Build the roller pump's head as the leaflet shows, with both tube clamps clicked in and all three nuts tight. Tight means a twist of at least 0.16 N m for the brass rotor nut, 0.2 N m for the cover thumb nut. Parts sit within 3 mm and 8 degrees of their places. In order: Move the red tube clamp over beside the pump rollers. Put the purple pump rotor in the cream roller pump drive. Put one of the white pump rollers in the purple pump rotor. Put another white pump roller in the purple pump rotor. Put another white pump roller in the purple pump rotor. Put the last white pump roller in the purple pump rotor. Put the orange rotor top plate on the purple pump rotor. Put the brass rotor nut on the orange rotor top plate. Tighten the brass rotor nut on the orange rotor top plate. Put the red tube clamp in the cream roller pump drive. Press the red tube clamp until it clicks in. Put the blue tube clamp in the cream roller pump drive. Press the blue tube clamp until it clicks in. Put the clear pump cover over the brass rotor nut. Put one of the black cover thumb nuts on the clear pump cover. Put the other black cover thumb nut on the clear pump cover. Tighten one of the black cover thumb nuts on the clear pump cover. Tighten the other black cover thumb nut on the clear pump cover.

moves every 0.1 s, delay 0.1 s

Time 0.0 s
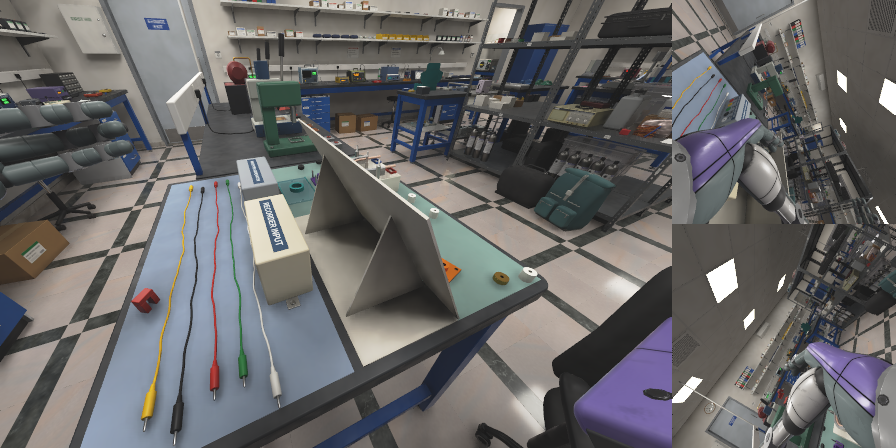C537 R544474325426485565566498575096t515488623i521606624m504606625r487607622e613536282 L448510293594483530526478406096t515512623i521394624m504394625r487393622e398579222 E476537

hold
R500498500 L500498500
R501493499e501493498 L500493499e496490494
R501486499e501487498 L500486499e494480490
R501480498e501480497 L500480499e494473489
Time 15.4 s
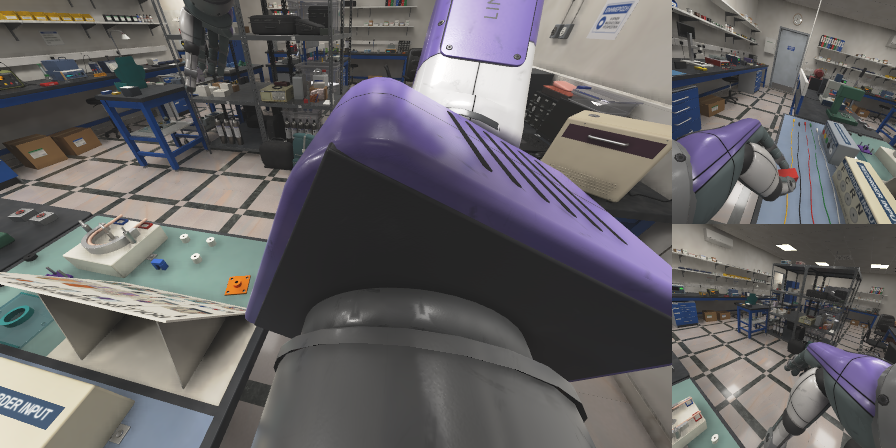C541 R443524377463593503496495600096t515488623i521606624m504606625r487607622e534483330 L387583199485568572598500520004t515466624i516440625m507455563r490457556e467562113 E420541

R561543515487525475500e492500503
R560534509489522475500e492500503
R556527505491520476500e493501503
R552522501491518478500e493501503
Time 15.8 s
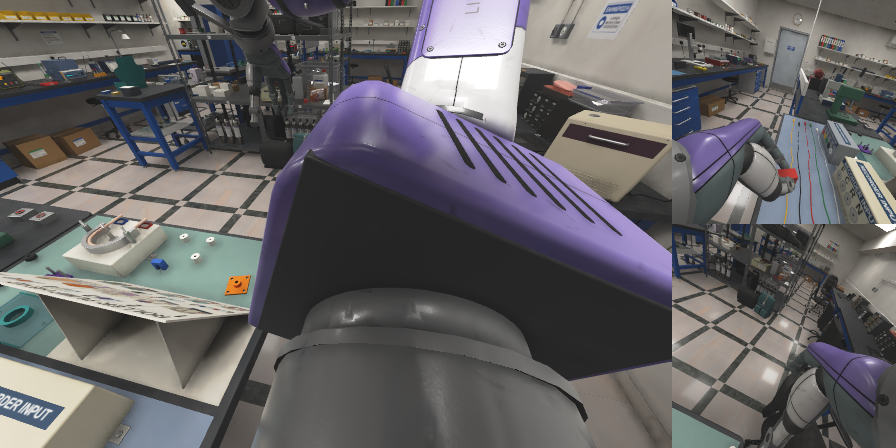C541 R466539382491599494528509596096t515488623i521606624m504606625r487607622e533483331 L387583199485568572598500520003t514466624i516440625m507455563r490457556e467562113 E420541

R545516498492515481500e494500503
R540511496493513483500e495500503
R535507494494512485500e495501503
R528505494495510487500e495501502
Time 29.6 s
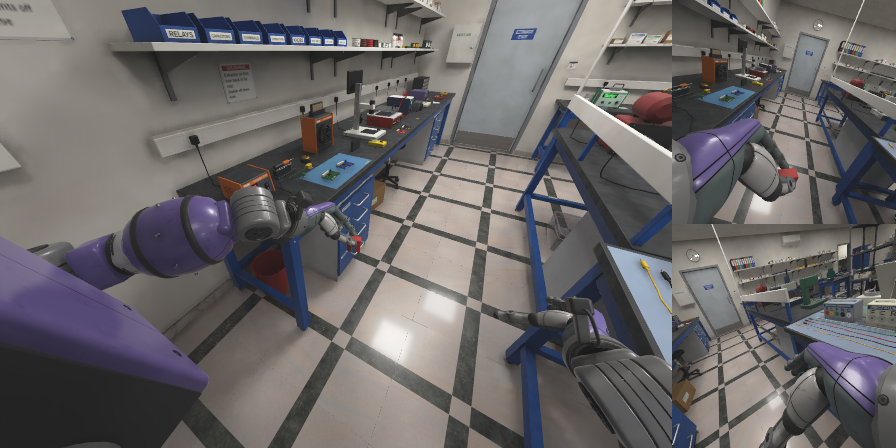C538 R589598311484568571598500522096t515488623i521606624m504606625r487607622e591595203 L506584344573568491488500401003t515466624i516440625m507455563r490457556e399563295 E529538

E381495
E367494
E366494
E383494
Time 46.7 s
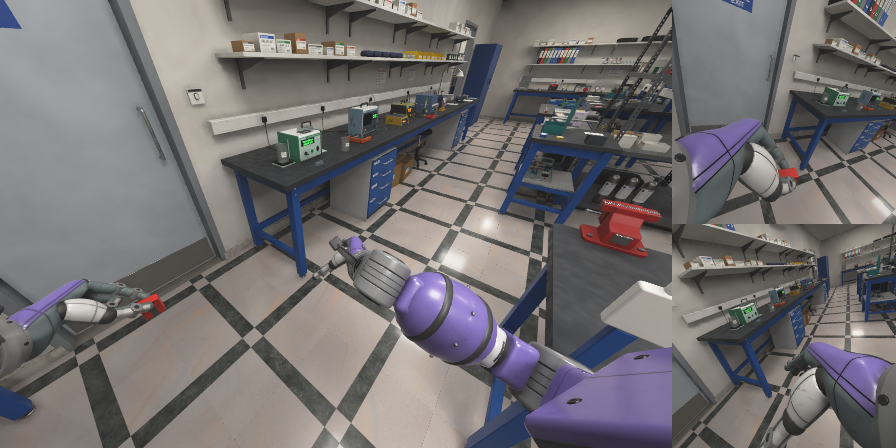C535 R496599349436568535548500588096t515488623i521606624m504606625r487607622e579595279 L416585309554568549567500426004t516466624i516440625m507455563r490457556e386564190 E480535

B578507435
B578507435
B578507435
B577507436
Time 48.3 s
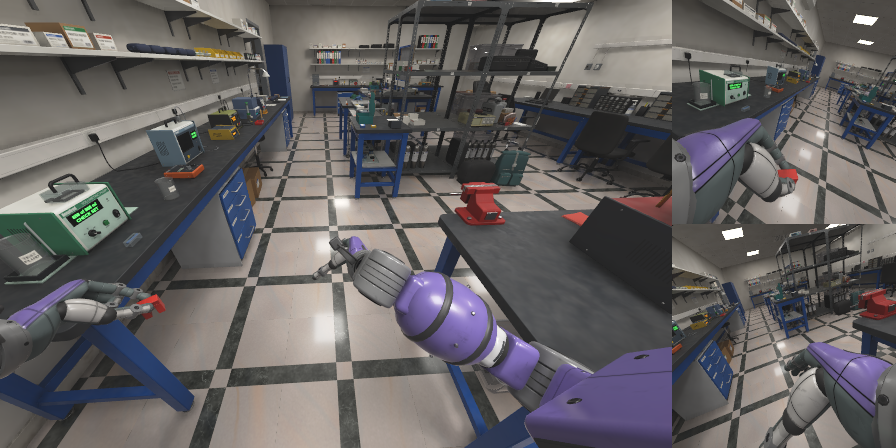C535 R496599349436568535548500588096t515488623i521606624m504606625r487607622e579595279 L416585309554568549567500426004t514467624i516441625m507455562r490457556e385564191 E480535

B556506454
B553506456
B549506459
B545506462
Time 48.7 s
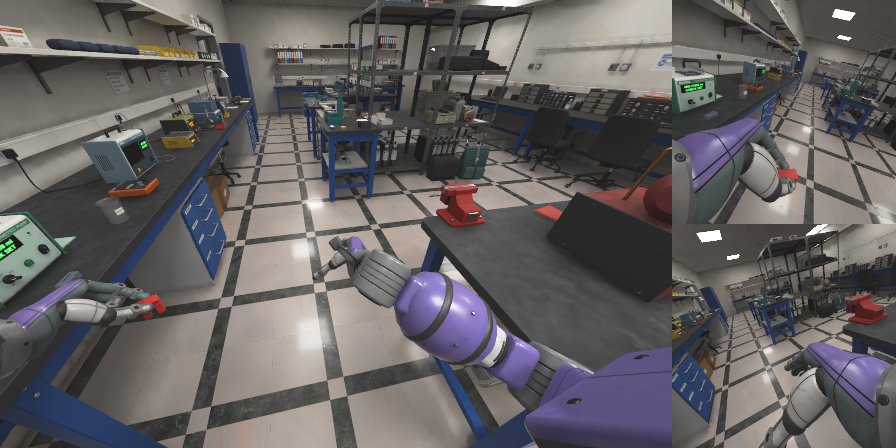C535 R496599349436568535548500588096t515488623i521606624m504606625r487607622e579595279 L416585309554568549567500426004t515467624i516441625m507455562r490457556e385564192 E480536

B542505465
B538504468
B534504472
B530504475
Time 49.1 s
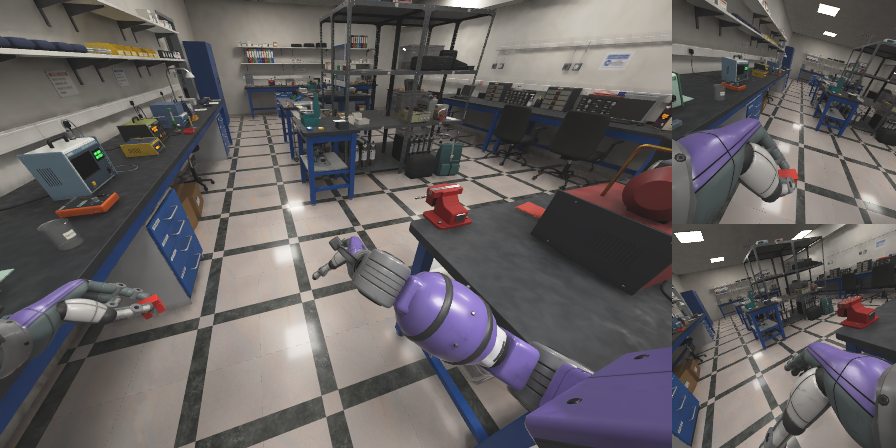C535 R496599349436568535548500588096t515488623i521606624m504606625r487607622e579595279 L416585309554568549567500426004t515467624i516441625m507455562r490457556e384564193 E480536

B525504479
B522503482
B517502485
B512502489
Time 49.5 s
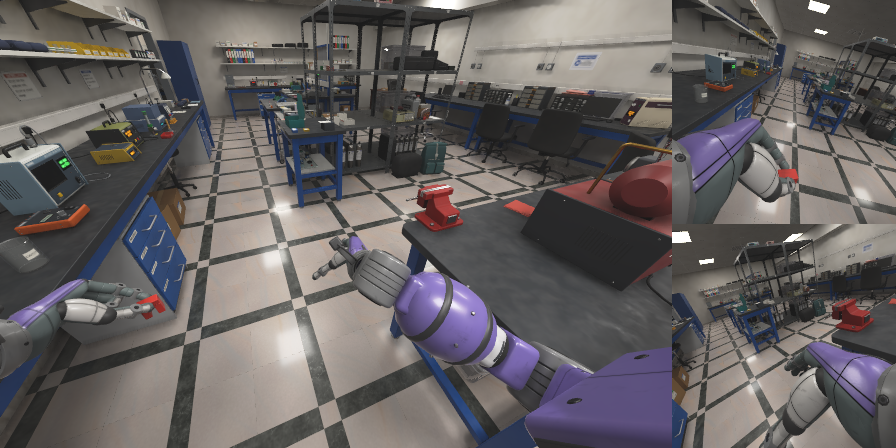C535 R496599349436568535548500588096t515488623i521606624m504606625r487607622e578595280 L416585309554568549567500426004t515467624i516441625m507455562r490457556e383564196 E480536

B507501494
B504501498
B503501499
B505502498
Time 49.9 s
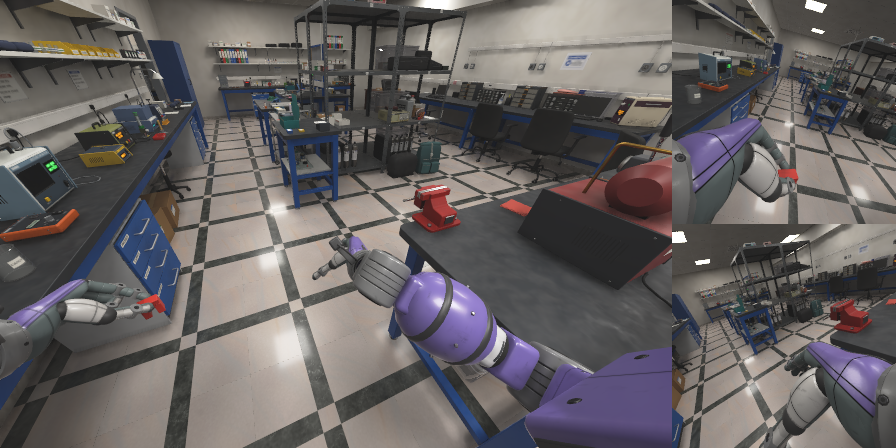C535 R496599349436568535548500588096t515488623i521606624m504606625r487607622e578595280 L416585309554568549567500426004t515467624i516441625m507455562r490457556e383564196 E480536

B509503496
B514504495
B518505493
B522507491
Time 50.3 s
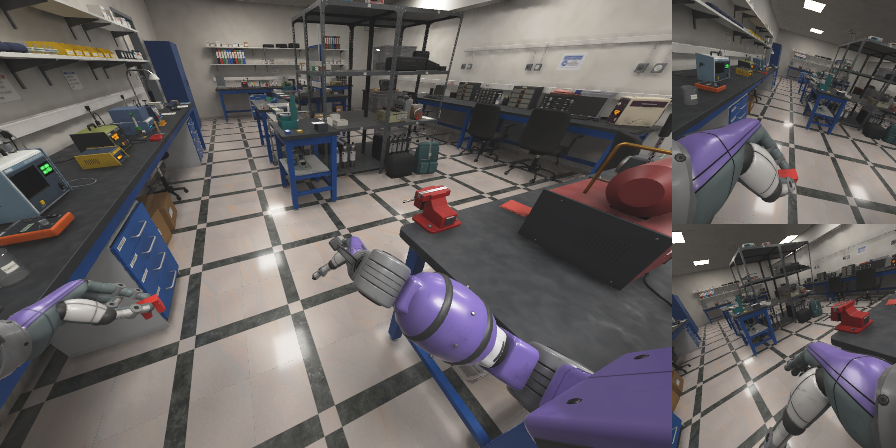C535 R496599349436568535548500588096t515488623i521606624m504606625r487607622e578595280 L416585309554568549567500426004t515467624i516441625m507455562r490457556e384564195 E480535

B526508490
B529509489
Lt503488497 B532510487
B536511485
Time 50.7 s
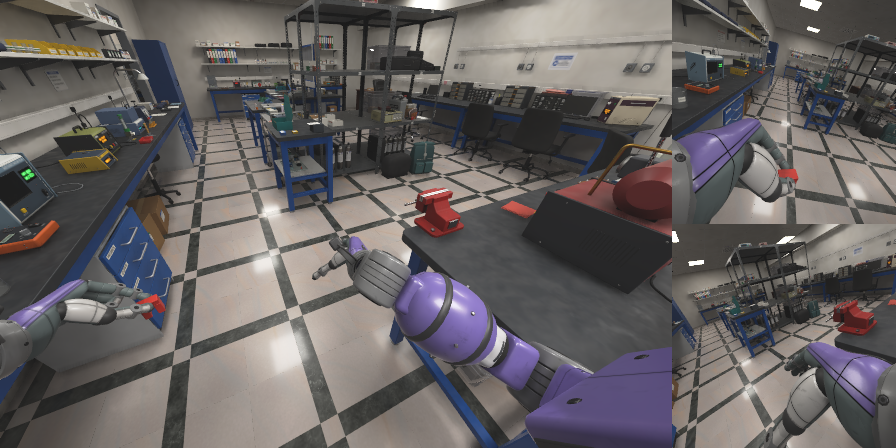C535 R496599349436568535548500588096t515488623i521606624m504606625r487607622e579595279 L416585309554568549567500426004t515467624i516441625m507455562r490457556e384564194 E480536

B541512484
B544513483
B547515482
B549515481
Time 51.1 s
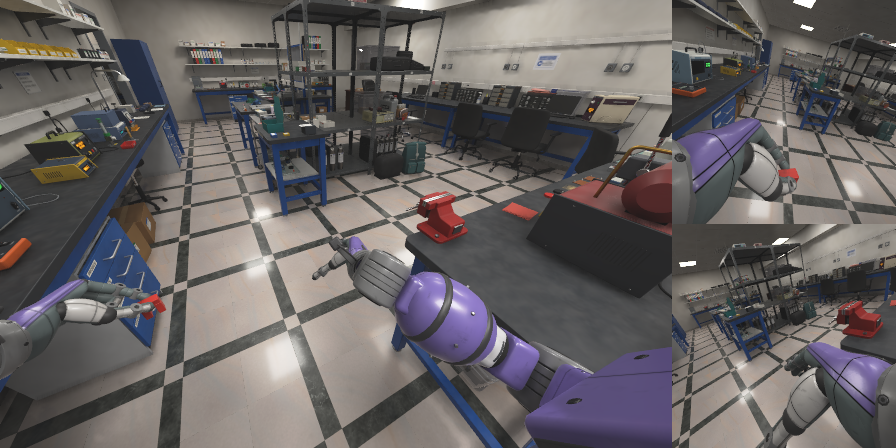C535 R496599349436568535548500588096t515488623i521606624m504606625r487607622e579595279 L416585309554568549567500426004t516467624i516441625m507455562r490457556e385564193 E480535

B552516480
B555516478
B559517477
B561518476
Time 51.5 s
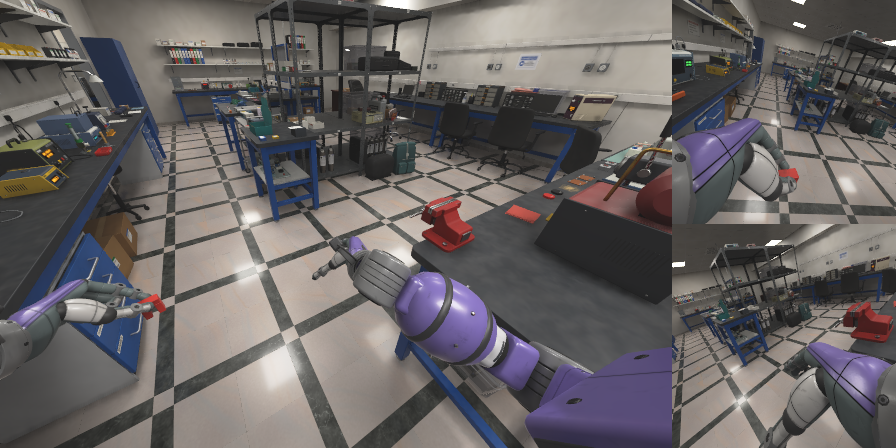C535 R496599349436568535548500588096t515488623i521606624m504606625r487607622e579595279 L416585309554568549567500426004t516467624i516441625m507455562r490457556e385564193 E480535

B564519475
B566520474
B569520473
B570521473
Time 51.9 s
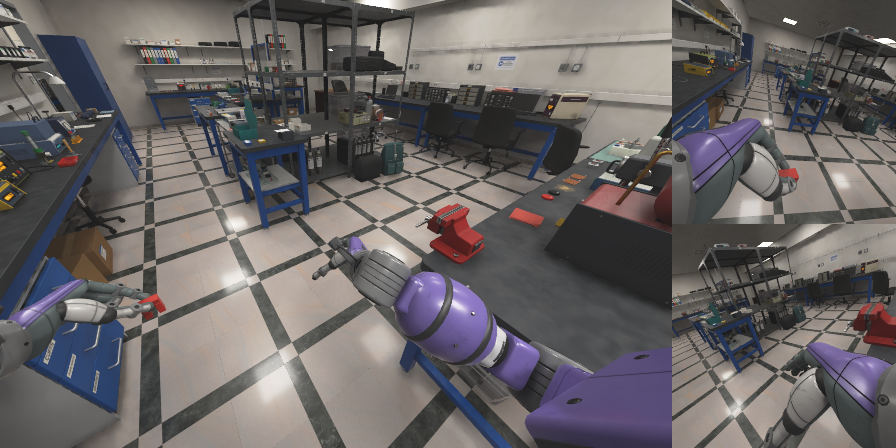C535 R496599350436568535548500588096t515488623i521606624m504606625r487607622e580595279 L416585309554568549567500426004t516467624i516441625m507455562r490457556e385564193 E480535

B570521473
Lt500488496 B571521472
B573521471
B575522471
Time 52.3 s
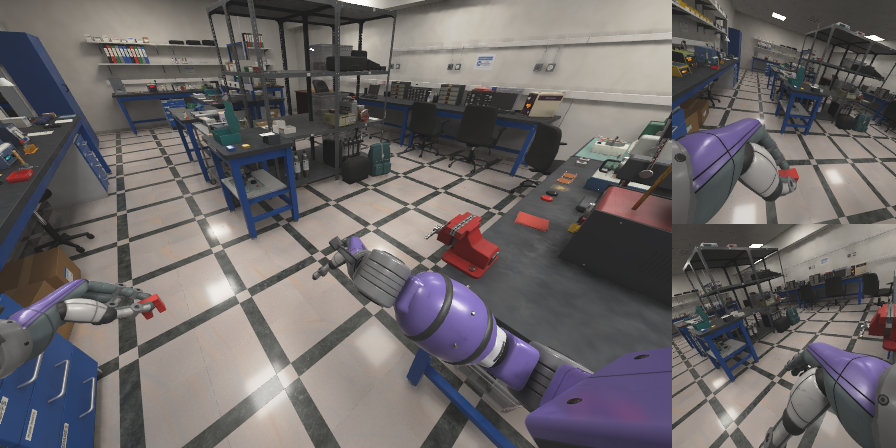C535 R496598350436568535548500588096t515488623i521606624m504606625r487607622e580595279 L416585309554568549567500426004t516467624i516441625m507455562r490457556e386564192 E480535

B574522471
B576522471
B576522470
B577522470
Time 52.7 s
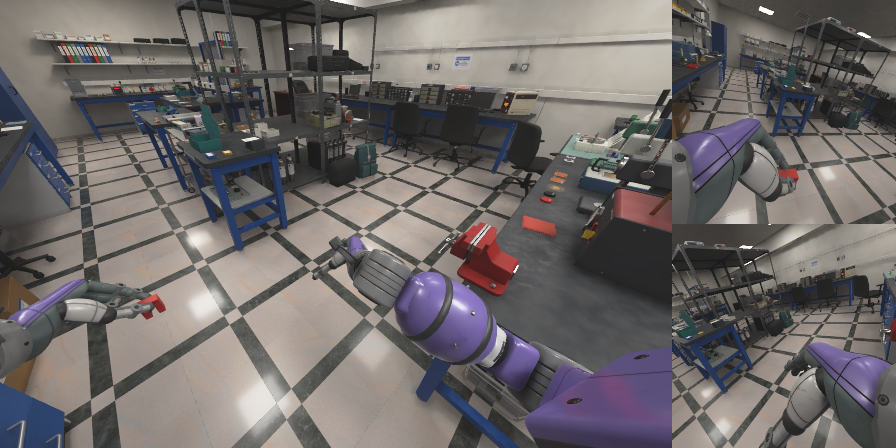C535 R496599350436568535548500588096t515488623i521606624m504606625r487607622e580595278 L416585309554568549567500426004t515467624i516441625m507455562r490457556e386564192 E480535

B576522470
B575522471
B575522471
B574521471
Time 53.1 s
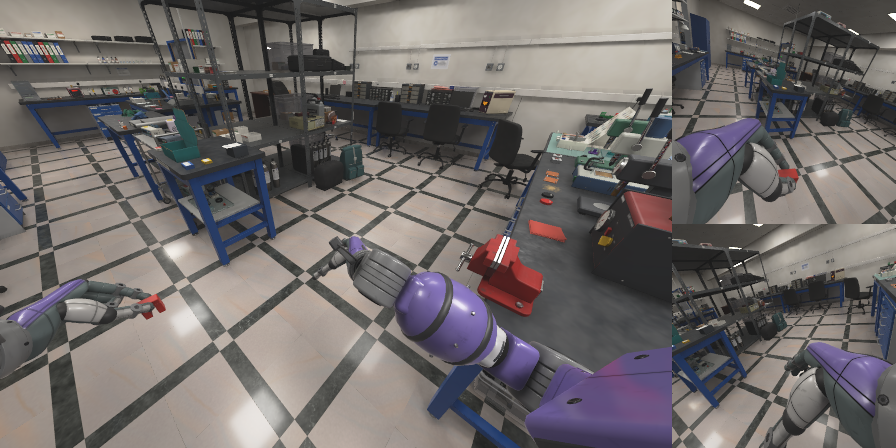C535 R496599349436568535548500588096t515488623i521606624m504606625r487607622e578595281 L416585309554568549567500426004t515467624i516441625m507455562r490457556e383564196 E480535

B572521472
B573521471
B570521472
B569521473
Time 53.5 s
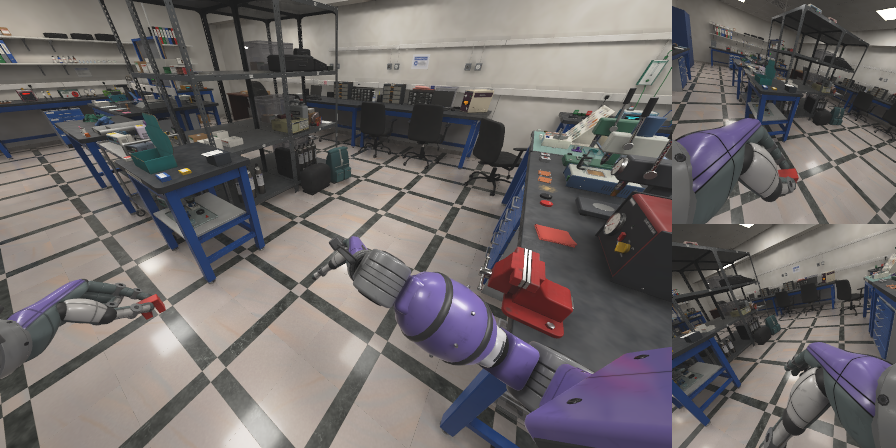C535 R496599349436568535548500588096t515488623i521606624m504606625r487607622e580595278 L416585309554568549567500426004t515467624i516441625m507455562r490457556e386564192 E480536

B566520475
B566519475
B563518475
B561518476
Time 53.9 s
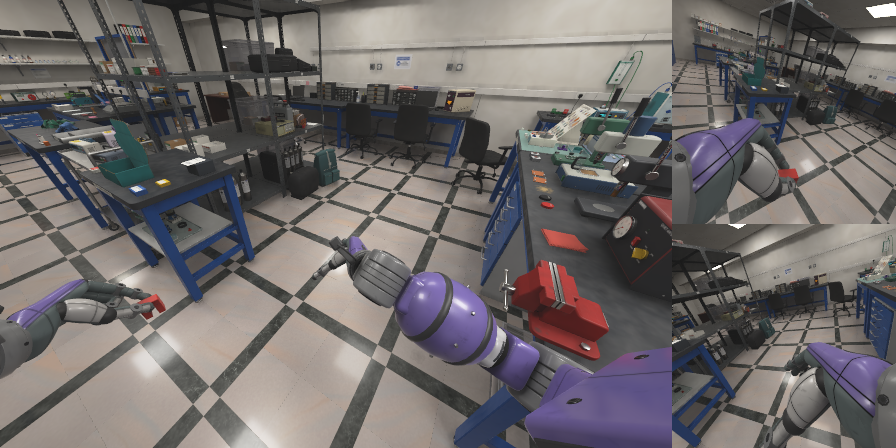C535 R496599349436568535548500588096t515488623i521606624m504606625r487607622e580595278 L416585309554568549567500426004t515467624i516441625m507455562r490457556e386564192 E480535

B557517478
B554517479
B552516479
B549515480
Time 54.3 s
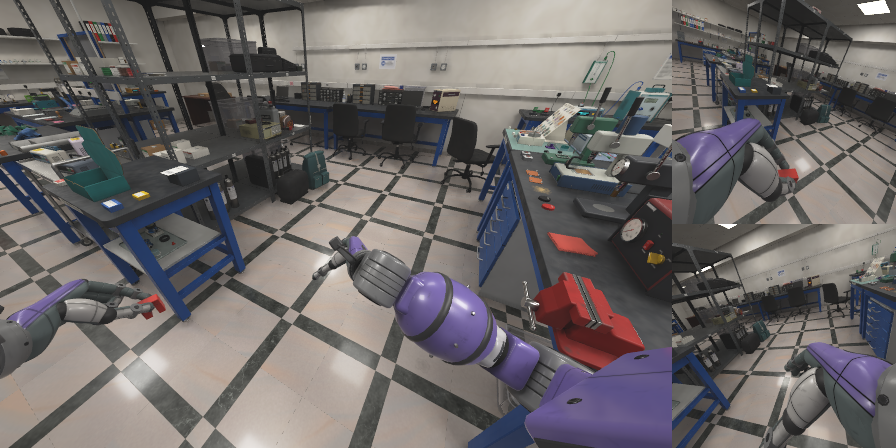C535 R496599349436568535548500588096t515488623i521606624m504606625r487607622e579595279 L416585309554568549567500426004t515467624i516441625m507455562r490457556e385564193 E480536

B545513482
B543513484
B540512485
B536511486
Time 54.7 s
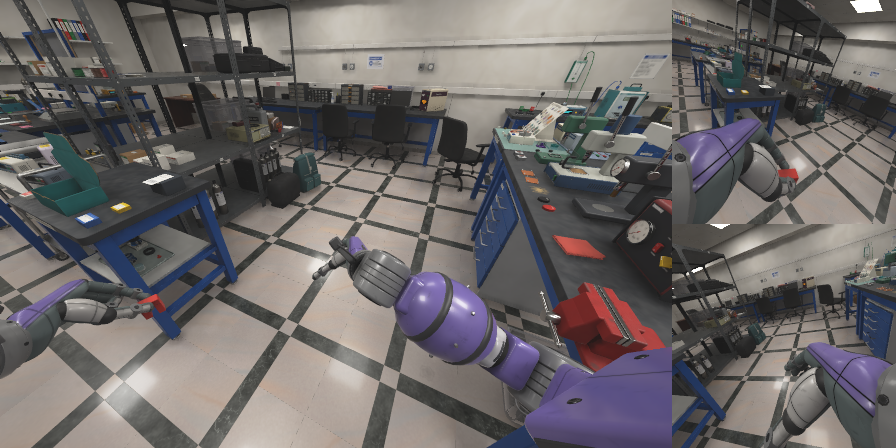C535 R496599349436568535548500588096t515488623i521606624m504606625r487607622e579595279 L416585309554568549567500426004t515467624i516441625m507455562r490457556e384564194 E480536

B532510487
B528509489
B524507491
B520506492
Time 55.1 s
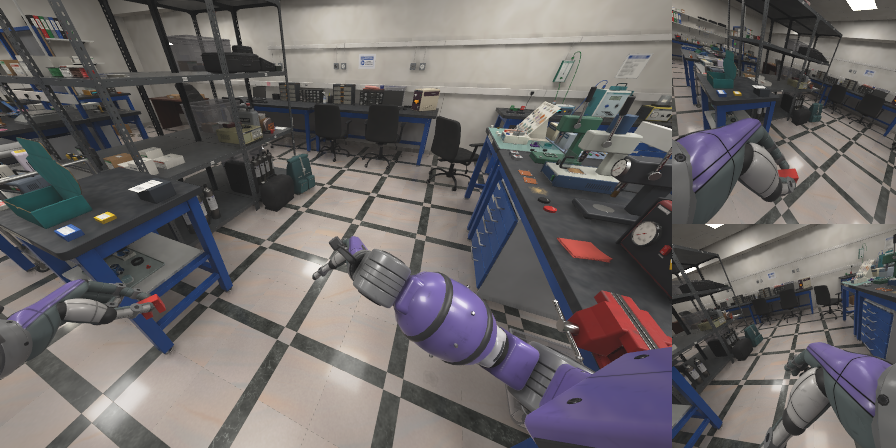C535 R496599349436568535548500588096t515488623i521606624m504606625r487607622e579595279 L416585309554568549567500426004t515467624i516441625m507455562r490457556e384564195 E480536

B516505493
B512504495
B508503497
B505502498
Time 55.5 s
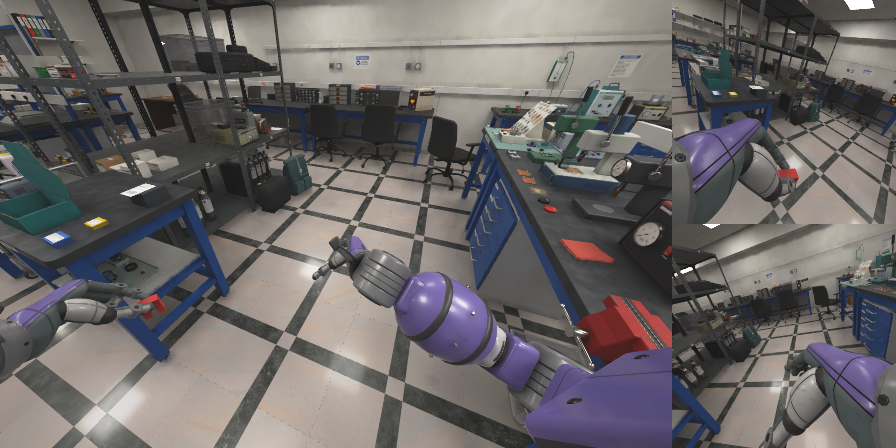C535 R496599349436568535548500588096t515488623i521606624m504606625r487607622e579595280 L416585309554568549567500426004t515467624i516441625m507455562r490457556e384564196 E480536

hold
hold
hold
hold
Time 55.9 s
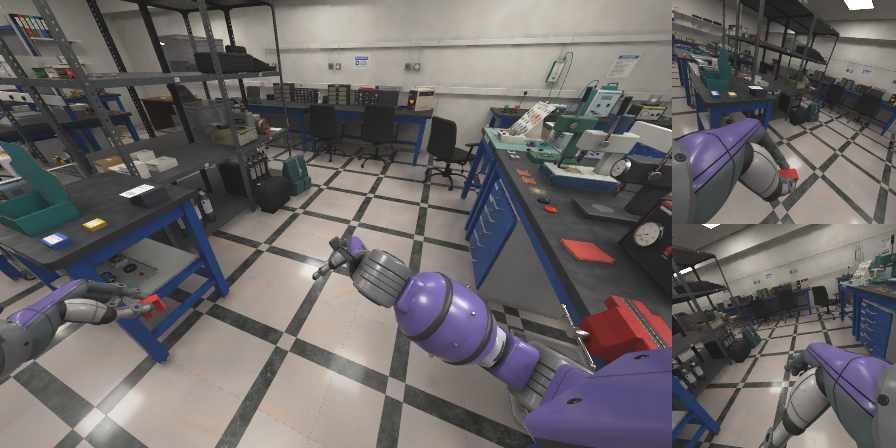C535 R496599349436568535548500588096t515488623i521606624m504606625r487607622e578595280 L416585309554568549567500426004t515467624i516441625m507455562r490457556e383564196 E480536

B502500499
B506500498
B510499497
B514499496
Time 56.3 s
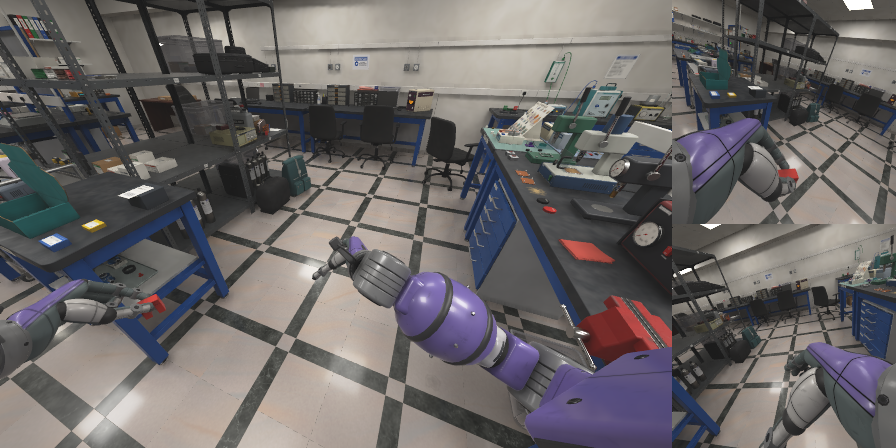C535 R496599350436568535548500588096t515488623i521606624m504606625r487607622e578595280 L416585309554568549567500426004t515467624i516441625m507455562r490457556e383564196 E480535

B517499494
B521498493
B525498492
B529497491
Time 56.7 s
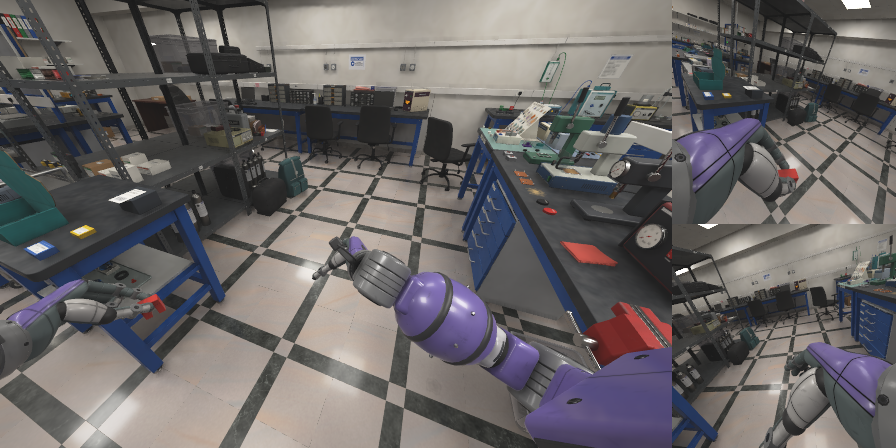C535 R496599349436568535548500588096t515488623i521606624m504606625r487607622e578595281 L416585309554568549567500426004t515467624i516441625m507455562r490457556e383564197 E480535

B533497489
B536497488
B539497487
B543496486
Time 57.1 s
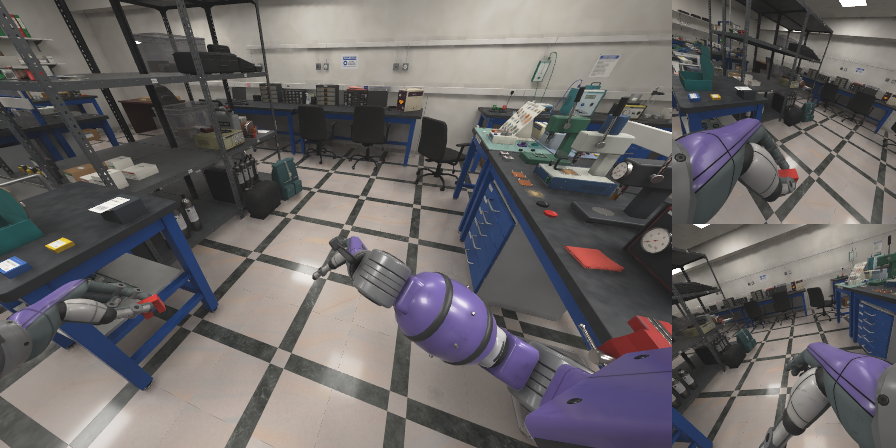C535 R496599349436568535548500588096t515488623i521606624m504606625r487607622e578595279 L416585309554568549567500426004t515467624i516441625m507455562r490457556e384564194 E480536

B546495485
B548495485
B552495483
B554495482
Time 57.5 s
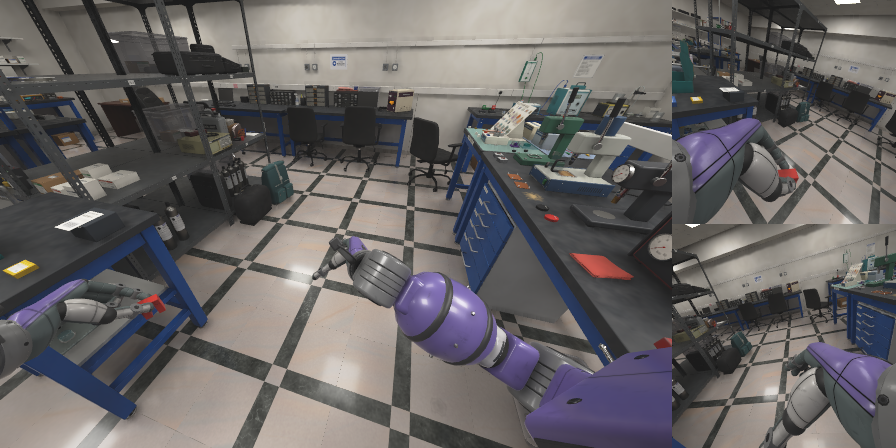C535 R496599349436568535548500588096t515488623i521606624m504606625r487607622e578595278 L416585309554568549567500426004t515467624i516441625m507455562r490457556e384564193 E480535

B556495481
B559495481
B563494480
B565493479
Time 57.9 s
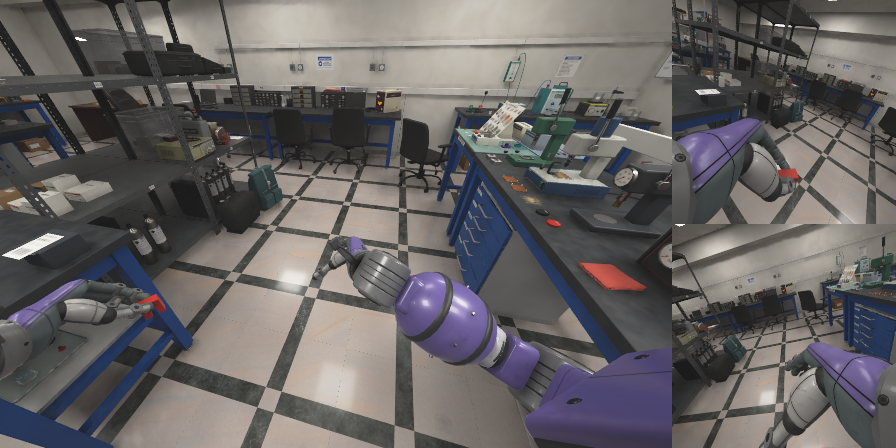C535 R496599349436568535548500588096t515488623i521606624m504606625r487607622e578595281 L416585309554568549567500426004t515467624i516441625m507455562r490457556e383564197 E480535

B567493478
B568493478
B571493477
B572493476
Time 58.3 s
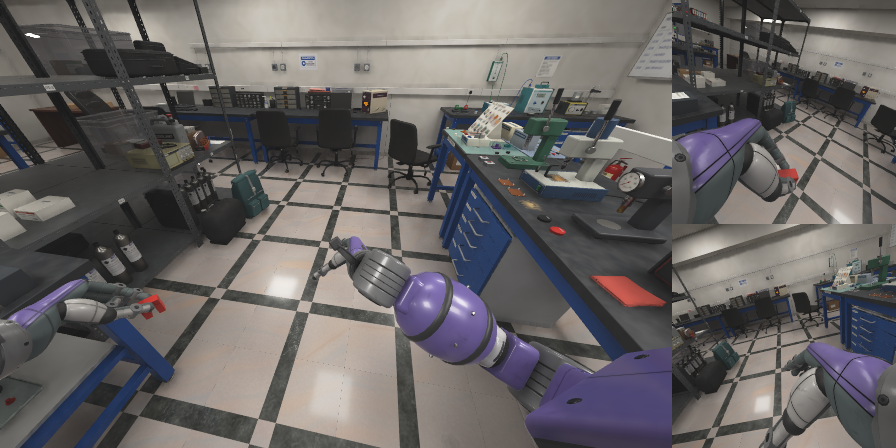C535 R496599349436568535548500588096t515488623i521606624m504606625r487607622e579595278 L416585309554568549567500426004t515467624i516441625m507455562r490457556e384564192 E480535

B575493475
B576492475
B577492475
B576492475
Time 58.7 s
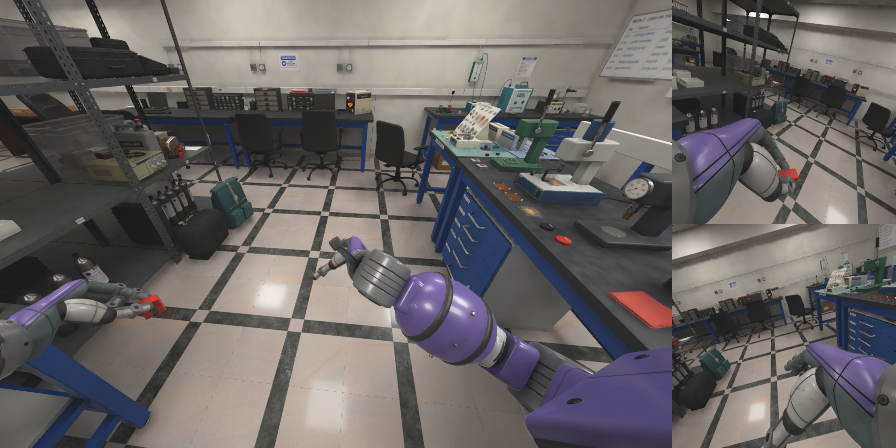C535 R496599349436568535548500588096t515488623i521606624m504606625r487607622e579595277 L416585309554568549567500426004t515467624i516441625m507455562r490457556e384564191 E480535

B578492475
B580492474
B580492474
B578492474
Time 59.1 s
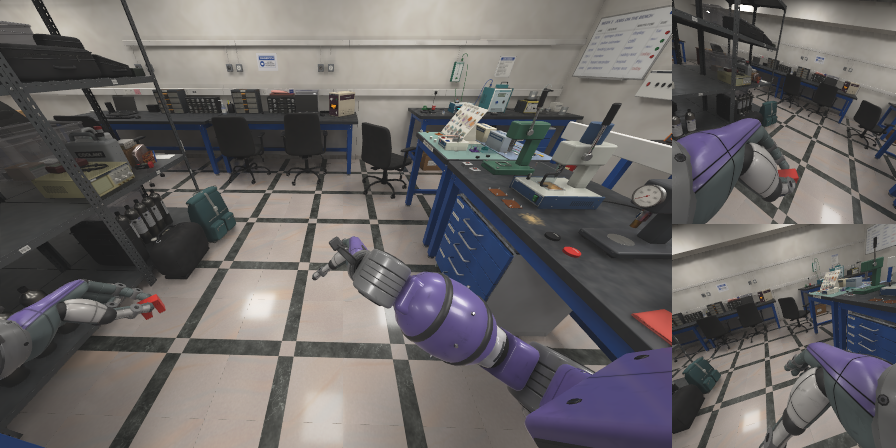C536 R496599349436568535548500588096t515488623i521606624m504606625r487607622e579595280 L416585309554568549567500426004t515467624i516441625m507455562r490457556e383564195 E480536

B580492474
B578492474
B579492474
B578492474
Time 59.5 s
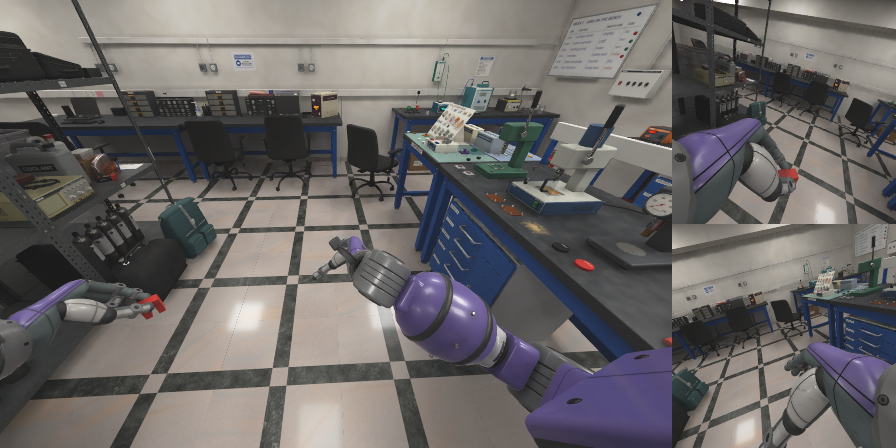C535 R496599349436568535548500588096t515488623i521606624m504606625r487607622e579595277 L416585309554568549567500426004t515467624i516441625m507455562r490457556e384564191 E480535

B578492475
B577492475
Lt502488496 B575492476
B573492476
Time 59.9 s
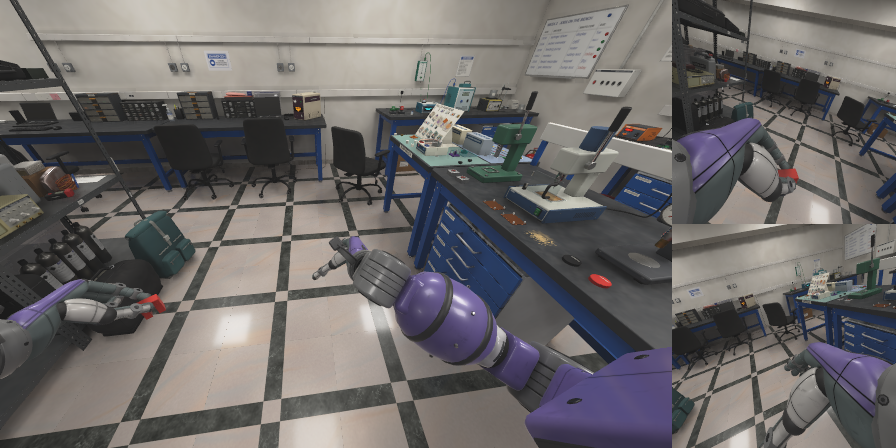C535 R496599349436568535548500588096t515488623i521606624m504606625r487607622e579595277 L416585309554568549567500426004t515467624i516441625m507455562r490457556e384564191 E480536

B573493476
B572493476
B570493477
B568493478
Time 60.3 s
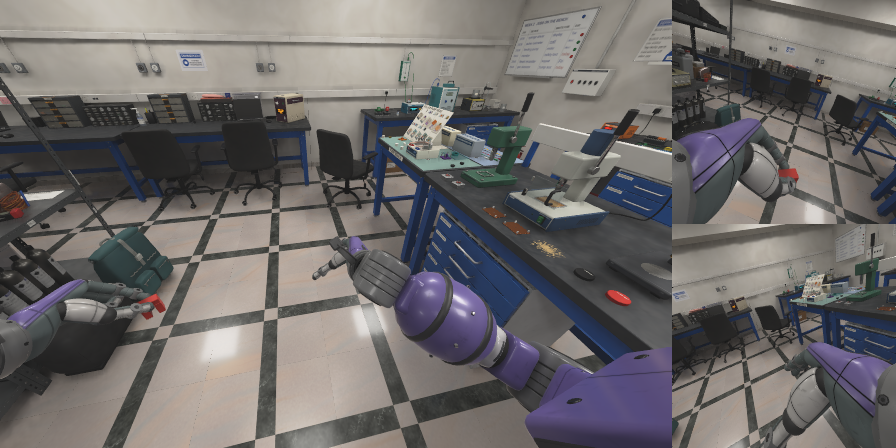C535 R496599349436568535548500588096t515488623i521606624m504606625r487607622e579595277 L416585309554568549567500426004t516467624i516441625m507455562r490457556e384564192 E480536

B565494479
B564494479
B561494480
B557494481
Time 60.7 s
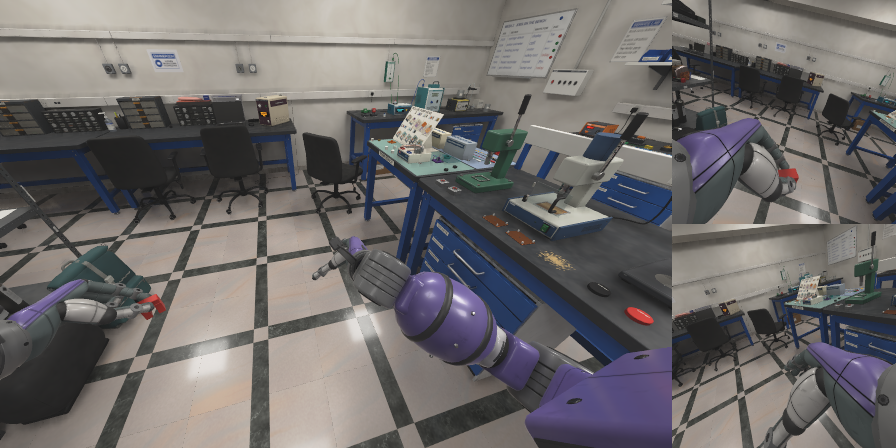C535 R496599349436568535548500588096t515488623i521606624m504606625r487607622e579595278 L416585309554568549567500426004t516467624i516441625m507455562r490457556e384564192 E480535

B555495482
B553495483
B550495484
B547496485
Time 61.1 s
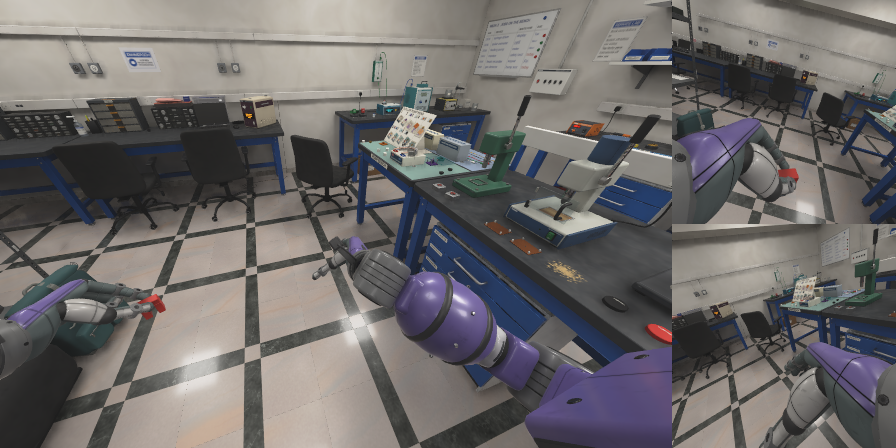C535 R496599349436568535548500588096t515488623i521606624m504606625r487607622e579595278 L416585309554568549567500426004t516467624i516441625m507455562r490457556e384564193 E480536

B542496486
B539497487
B536497488
B533497489
